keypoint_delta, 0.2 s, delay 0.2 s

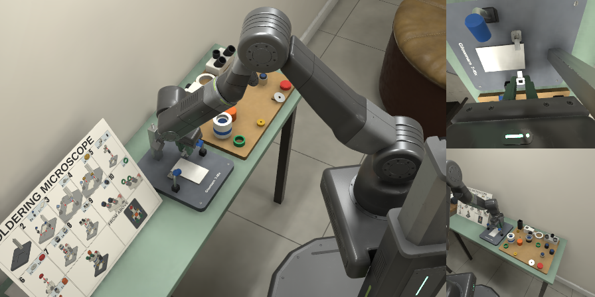R -116 1193 992, 9 98 15, -87 0 49, 17. Base. Camera 1236, -1 77 64, 100 1 0

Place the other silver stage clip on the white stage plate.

R501513501490500503507500493 B500500500
